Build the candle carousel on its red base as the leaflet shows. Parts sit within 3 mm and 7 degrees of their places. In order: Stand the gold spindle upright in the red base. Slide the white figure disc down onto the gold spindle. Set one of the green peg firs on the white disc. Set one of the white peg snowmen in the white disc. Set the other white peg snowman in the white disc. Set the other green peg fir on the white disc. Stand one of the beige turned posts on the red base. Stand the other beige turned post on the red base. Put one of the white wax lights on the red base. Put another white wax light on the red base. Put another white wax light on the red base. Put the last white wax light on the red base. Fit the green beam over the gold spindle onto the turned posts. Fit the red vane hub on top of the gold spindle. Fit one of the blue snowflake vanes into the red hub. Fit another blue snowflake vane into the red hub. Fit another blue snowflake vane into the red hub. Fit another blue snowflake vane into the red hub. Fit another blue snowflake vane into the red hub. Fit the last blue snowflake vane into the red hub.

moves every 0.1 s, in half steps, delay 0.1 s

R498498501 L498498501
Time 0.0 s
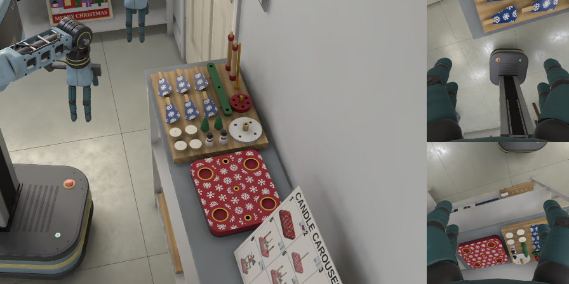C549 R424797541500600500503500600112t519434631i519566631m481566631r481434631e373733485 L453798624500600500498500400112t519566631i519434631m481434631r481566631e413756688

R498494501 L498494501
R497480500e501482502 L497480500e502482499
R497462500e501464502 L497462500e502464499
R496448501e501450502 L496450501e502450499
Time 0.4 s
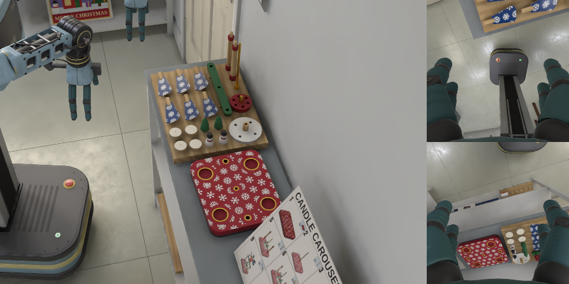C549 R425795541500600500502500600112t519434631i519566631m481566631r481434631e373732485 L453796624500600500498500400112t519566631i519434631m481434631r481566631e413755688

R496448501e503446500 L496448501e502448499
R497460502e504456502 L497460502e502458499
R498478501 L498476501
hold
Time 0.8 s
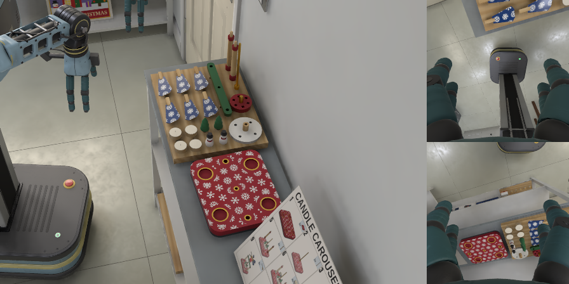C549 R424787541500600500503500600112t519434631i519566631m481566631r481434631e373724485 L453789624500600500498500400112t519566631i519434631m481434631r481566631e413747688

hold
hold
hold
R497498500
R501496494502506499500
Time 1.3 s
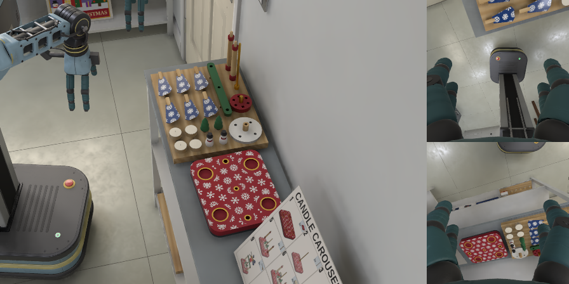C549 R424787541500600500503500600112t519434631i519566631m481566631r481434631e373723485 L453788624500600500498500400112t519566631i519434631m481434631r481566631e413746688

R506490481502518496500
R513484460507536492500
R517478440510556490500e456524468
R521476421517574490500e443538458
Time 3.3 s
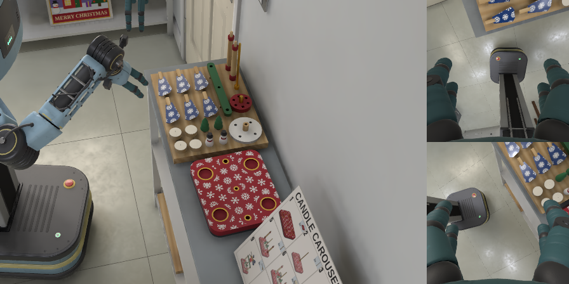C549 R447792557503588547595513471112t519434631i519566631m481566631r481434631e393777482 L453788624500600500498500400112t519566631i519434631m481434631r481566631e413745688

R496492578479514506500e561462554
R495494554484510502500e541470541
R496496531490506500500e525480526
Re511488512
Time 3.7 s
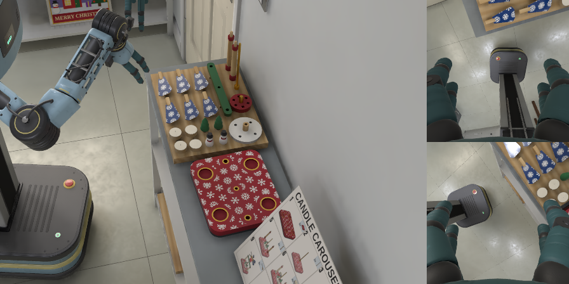C549 R447791569502593536592512462112t519434631i519566631m481566631r481434631e405770491 L453788624500600500497500400112t519566631i519434631m481434631r481566631e413745688

hold
hold
hold
hold
hold
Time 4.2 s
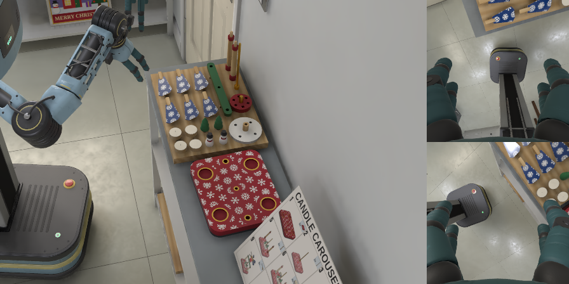C549 R447791570503594535592512462112t519434631i519566631m481566631r481434631e406769492 L453788624500600500498500400112t519566631i519434631m481434631r481566631e413745688

hold
R496498501
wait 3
R497498510496504498500t500507500i500493500m500493500r500507500 L493500510
R496498518490506497500t500512500i500488500m500488500r500512500 L487500525
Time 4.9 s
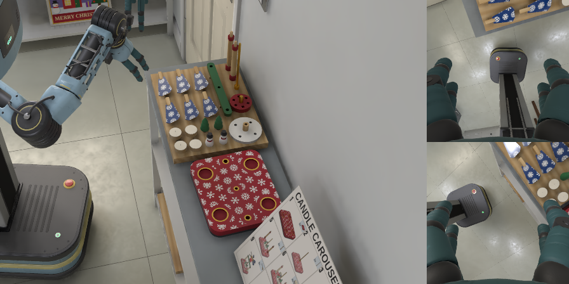C549 R446790570503594535592512461112t519434631i519566631m481566631r481434631e406769492 L453788624500600500498500400112t519566631i519434631m481434631r481566631e413745688

R495498534479512496500t500511500i500489500m500489500r500511500 L475498554
R495496544472518493500t500511500i500489500m500489500r500511500 L465498579
R495496546472518493500t500511500i500489500m500489500r500511500 L456498601
R496496538479514496500t500511500i500489500m500489500r500511500 L450500613
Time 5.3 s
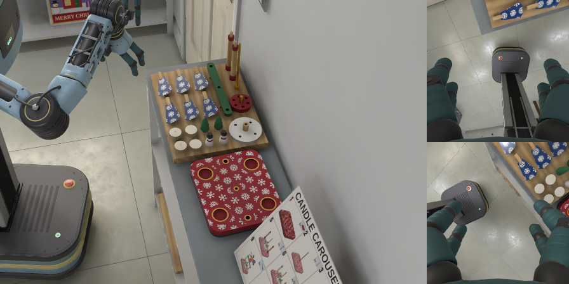C549 R446790575507597523589505454086t519449631i519552632m481552632r481448632e410766497 L449788633500600500497500400112t519566631i519434631m481434631r481566631e409746694

R496498521488508497500t500511500i500490500m500490500r500510500 L450500613
R496498508t500511500i500490500m500490500r500510500 L453498603
Rt500511500i500489500m500489500r500511500 L462498579
Rt500512500i500489500m500489500r500511500 L474498555
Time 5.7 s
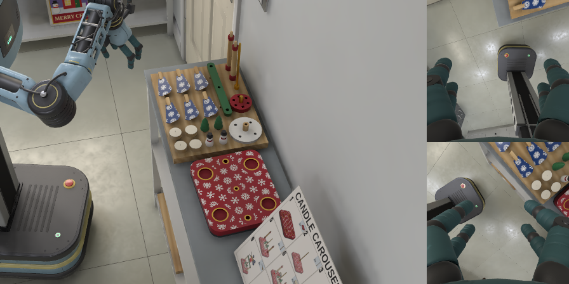C549 R446790579510598516586499449060t519463632i519540632m481540632r481460632e414763504 L442788651501600499498499400112t519566631i519434631m481434631r481566631e396750708

Rt500512499i500489499m500489499r500511499 L485498529
Rt500506499i500488499m500488499r500512499 L492498513
Rt500506500i500489500m500493500r500511500
Ri500495500m500495500r500505500
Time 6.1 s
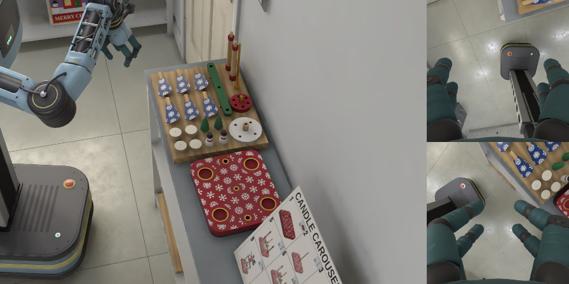C549 R446790579510598516586499449035t519475631i519527631m481527631r481473631e414763504 L439788657500600500497500400112t519566631i519434631m481434631r481566631e391752712

Rt500501500i500499500m500498500r500501500
Rt500506499i500491498m500490498r500509498
Rt500501500i500498500m500497500r500502500
Rt500505499i500493498m500493498r500507498
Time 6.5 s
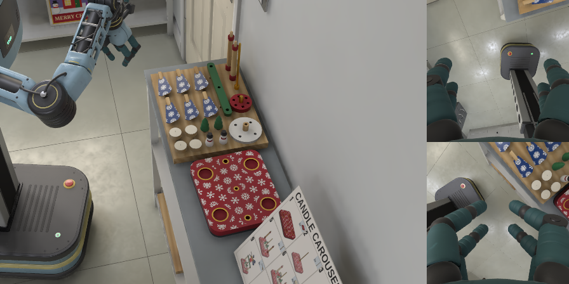C549 R446790579510598516586499449023t519480631i519520631m481520630r481480631e414763504 L439788657500600500498500400112t519566631i519434631m481434631r481566631e390752712

Rt500498501i500502501m500502501r500498501 L496498498
hold
Ri500503501r500497501
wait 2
B502500502
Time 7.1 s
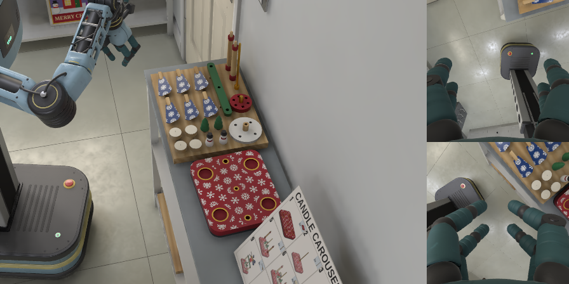C549 R446790579510598516586499449025t519479632i519521631m481521631r481479631e414763504 L439788657500600500498500400112t519566631i519434631m481434631r481566631e390752712

B510499507
L499500498 B521499514
B531498522
B539498528
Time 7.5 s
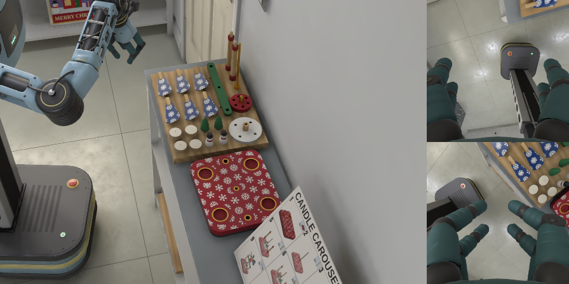C549 R451790581510598516588499452026t519479632i519521631m481521631r481479631e420763505 L442787659500600500501500400112t519566631i519434631m481434631r481566631e393752713

B545498532
B549498535
B551498536
B550499536
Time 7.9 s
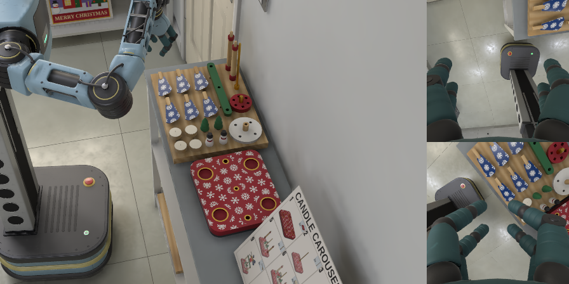C549 R474790592508598517592499461026t519479632i519521631m481521631r481479631e447763512 L457788668500600500511500401112t519566631i519434631m481434631r481566631e400752717

R497498500 B547499533
B542498530
B534498524
B524499518
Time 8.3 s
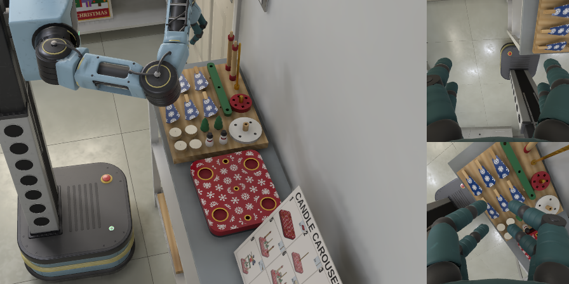C549 R493790605506598517595500470026t519479632i519521631m481521631r481479631e476763523 L469788679500600500520500402112t519566631i519434631m481434631r481566631e408752722

B514499510
hold
hold
hold
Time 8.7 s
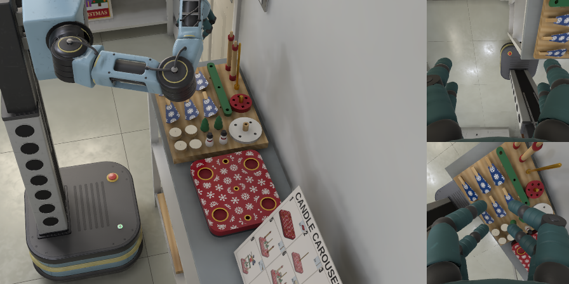C549 R498790608506598518596499473026t519479632i519521631m481521631r481479631e485763527 L471788682500600500523500403112t519566631i519434631m481434631r481566631e410752724

hold
hold
hold
hold
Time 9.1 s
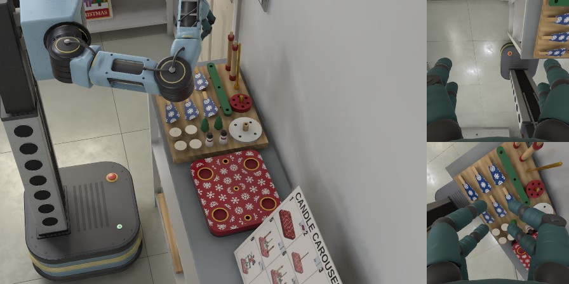C549 R498790608506598518596499473026t519479632i519521631m481521631r481479631e485763527 L471788682500600500523500403112t519566631i519434631m481434631r481566631e410752723

hold
R498486497
R502476499500502500500
R517466502500504500500
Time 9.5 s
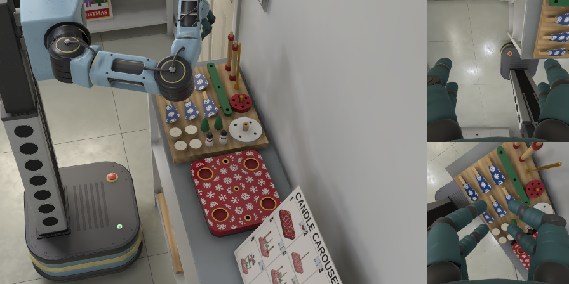C549 R498789608506598518596499473026t519479632i519521631m481521631r481479631e485763527 L471788682500600500523500403112t519566631i519434631m481434631r481566631e410752723

R533466507500506500500
R561480514500510500500
R583500520500514500500
R605518526502520499500
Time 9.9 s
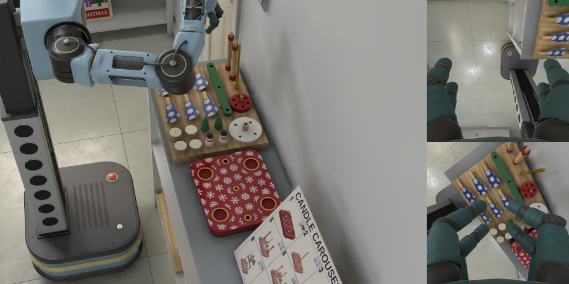C549 R504785610506598517595500469026t519479632i519521631m481521631r481479631e486761531 L471788682500600500523500403112t519566631i519434631m481434631r481566631e410752723

R616530527502524499500
R607542525502524499500
R589556521500522497500
R562574513502518496500
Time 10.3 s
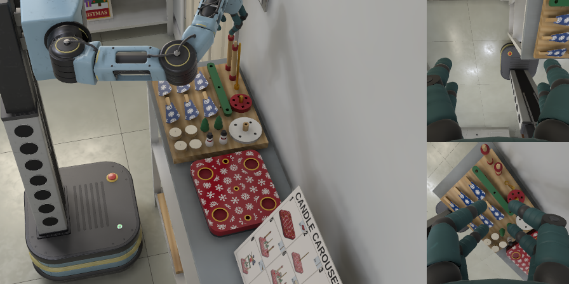C549 R523790615507598517590501457026t519479632i519521631m481521631r481479631e487761539 L471788682500600500523500403112t519566631i519434631m481434631r481566631e410752723

R539584508502514496500e501530512
R520576503502510496500
R507556500
R500532497502504499500
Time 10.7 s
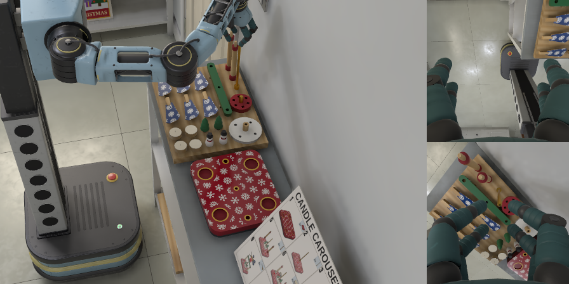C549 R530803616509598516587500450026t519479632i519521631m481521631r481479631e487765543 L471788682500600500523500403112t519566631i519434631m481434631r481566631e410752723

hold
hold
hold
hold
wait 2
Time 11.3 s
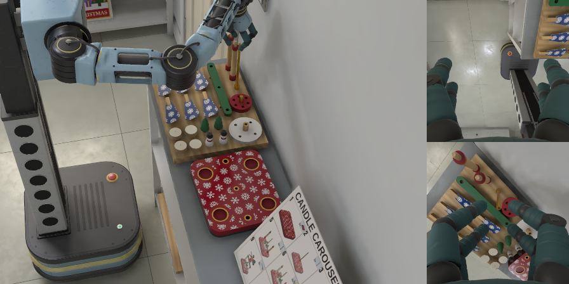C549 R530806616510598517586500449026t519479632i519521631m481521631r481479631e487767542 L471788682500600500523500403112t519566631i519434631m481434631r481566631e410752723

R499498496
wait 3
R498512497
R496528495
R497558492499500498500
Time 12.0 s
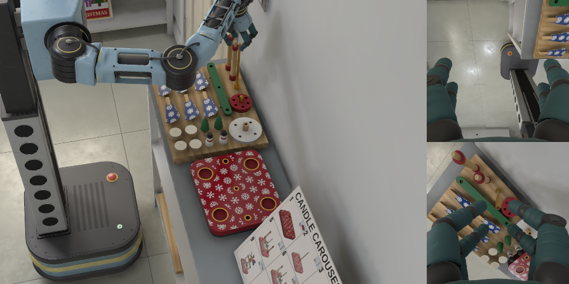C549 R530806616510598517586500449026t519479632i519521631m481521631r481479631e487767542 L471788682500600500523500403112t519566631i519434631m481434631r481566631e410752723

R497582492
R497594492
R496590495
R498572497
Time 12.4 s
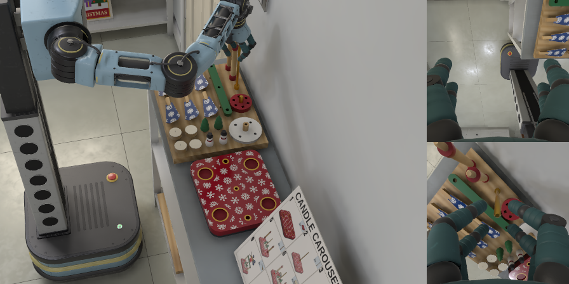C549 R530818615510598516586500449026t519479632i519521631m481521631r481479631e486773540 L471788682500600500523500403112t519566631i519434631m481434631r481566631e410752723

R498550497
R499526498
hold
hold
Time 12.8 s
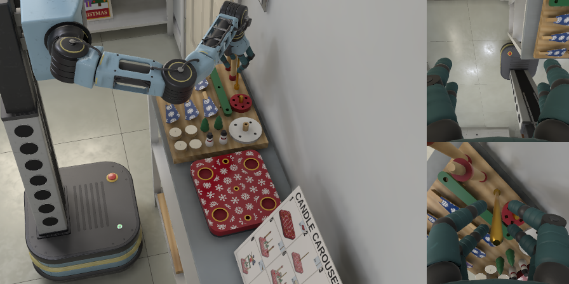C549 R530828615510598516586500449026t519479632i519521631m481521631r481479631e485777540 L471788682500600500523500403112t519566631i519434631m481434631r481566631e410752723

hold
hold
R496498498t500506500i500495500m500494500r500505500
R494498499501500502500
Rt500507500i500495500m500494500r500505500
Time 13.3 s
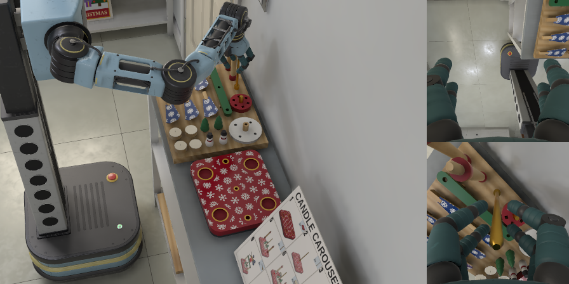C549 R529828615510598516586499449021t519482632i519519631m481519631r481481631e485778540 L471788682500600500523500403112t519566631i519434631m481434631r481566631e410752723

Rt500507500i500495500m500494500r500505500
Rt500507500i500495500m500494500r500505500
Rt500507499i500495500m500494500r500505500
Rt500507499i500495500m500494500r500505500
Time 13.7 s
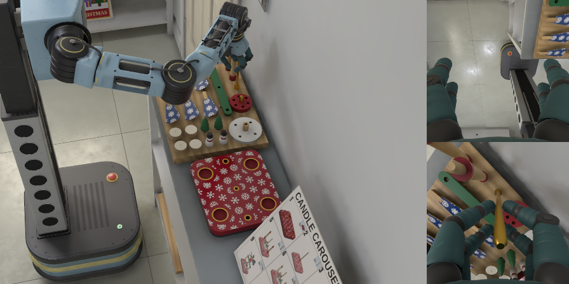C549 R529828615509598517586500449007t519490632i519513631m481512631r481487631e485778540 L471788682500600500523500403112t519566631i519434631m481434631r481566631e410752723

Rt500501500i500499500m500494500r500505500
Rm500495500r500505500
Rt500500499i500499499r500505500
Rt500506497i500492497m500495497r500505497
Rt500511496i500486495m500489494r500510495
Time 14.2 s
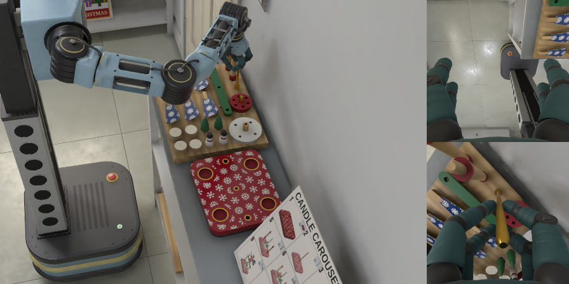C549 R529828615509598517586500449006t519491632i519513632m481506632r481492632e485778540 L471788682500600500523500403112t519566631i519434631m481434631r481566631e410752723

Rt500513495i500481492m500484491r500515492
R499498498t500512495
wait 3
R498488497e502488499
R498476497
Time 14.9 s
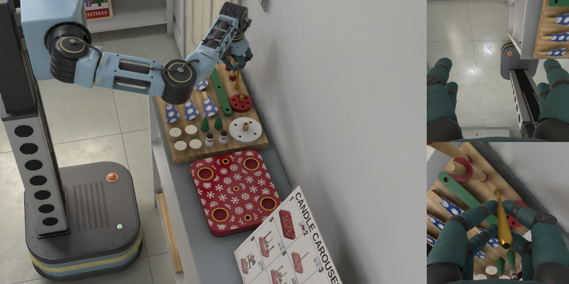C549 R529828615509598517586500449002t519494631i519512632m481505631r481494631e485778540 L471788682500600500523500403112t519566631i519434631m481434631r481566631e410752723

R498464497
R498456497
R497446490
R495442476
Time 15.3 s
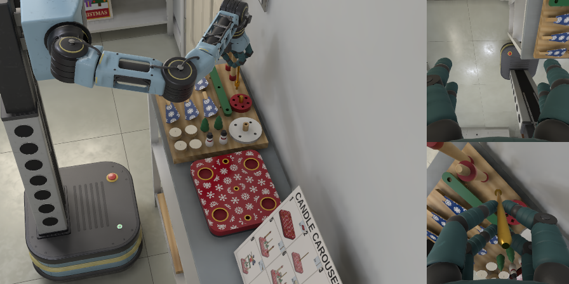C549 R529823615510598517586500449002t519494631i519512632m481505631r481494631e486775540 L471788682500600500523500403112t519566631i519434631m481434631r481566631e410752723

R490446447
R486456415
R481472389
R480484374e472498393
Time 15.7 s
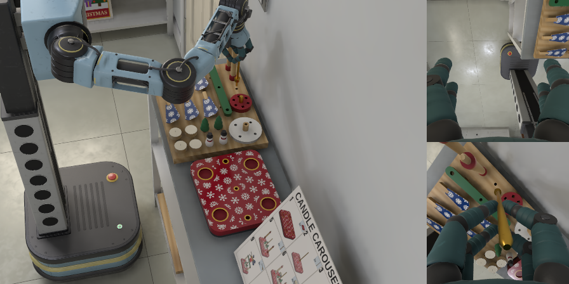C549 R528815609510598517586500449002t519494631i519512632m481505631r481494631e486772533 L471788682500600500523500403112t519566631i519434631m481434631r481566631e410752723

R481496366498498501500e462500391
R485502364498494501500e455498394
R488508361498490501500e448498399
R491510362498486501500e443494405
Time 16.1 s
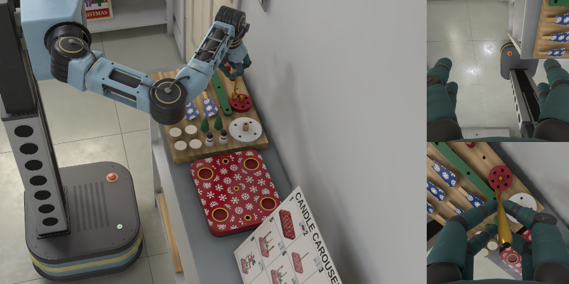C549 R526813587510598517587500450002t519494631i519512632m481505631r481494631e480772514 L471788682500600500523500403112t519566631i519434631m481434631r481566631e410752723

R496510362496486501500
R502510363496484501500
R506512362496482501500
R506512362497482500500
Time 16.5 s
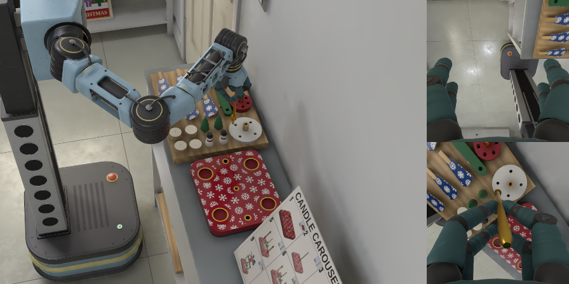C549 R525815565509598516590499457002t519494631i519512632m481505631r481494631e470771499 L471788681500600500523500403112t519566631i519434631m481434631r481566631e410752723

R505510364497482500500
R503508365497484500500
R503506365497484500500
R501508366496486501500
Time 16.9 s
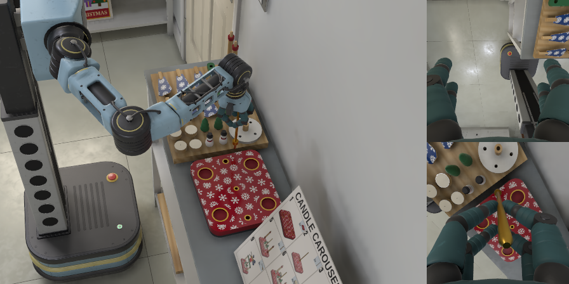C549 R527817542507598516594499467002t519494631i519512632m481505631r481494631e460770489 L471788681500600500523500403112t519566631i519434631m481434631r481566631e410752723

R499508370497486500500
R498508381497490500500
R496506405497492500500
R496504432
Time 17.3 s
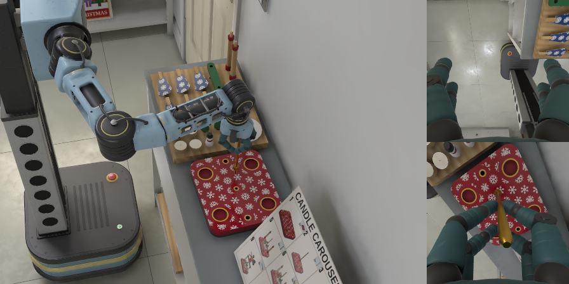C549 R527818520505599516597499474002t519494631i519512632m481505631r481494631e452768484 L471788681500600500523500403112t519566631i519434631m481434631r481566631e410752723

hold
R498500484
R498498497499500498500
hold
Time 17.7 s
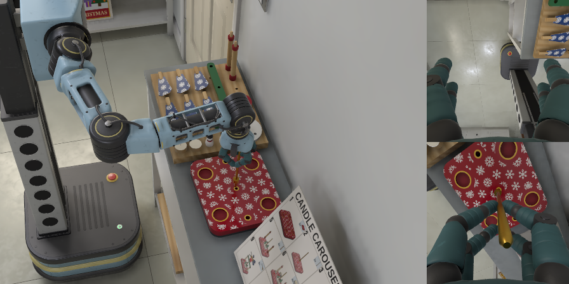C549 R527819511505599515597499476002t519494631i519512632m481505631r481494631e450768483 L471788681500600500523500403112t519566631i519434631m481434631r481566631e410752723

hold
hold
hold
hold
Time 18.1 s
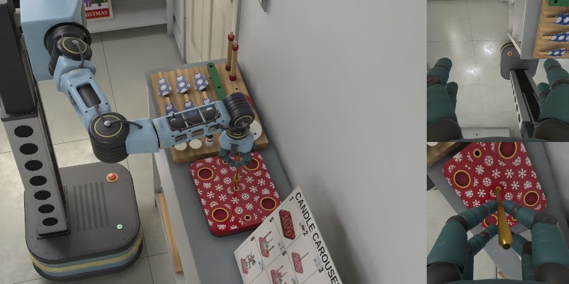C549 R527819511506599515597498476002t519494631i519512632m481505631r481494631e450767482 L471788681500600500523500403112t519566631i519434631m481434631r481566631e410752723

R498498504
hold
hold
R497498502
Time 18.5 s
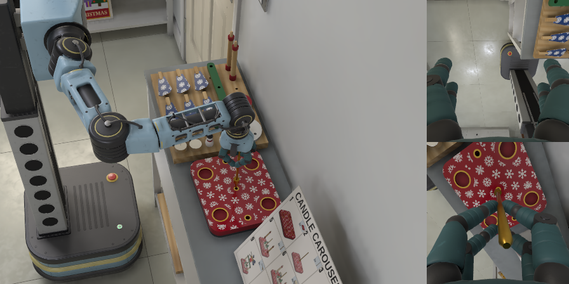C549 R527819512506599515597498476002t519494631i519512632m481505631r481494631e450768483 L471788681500600500523500403112t519566631i519434631m481434631r481566631e410752723

hold
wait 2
R498500501
R501504502
R501508502
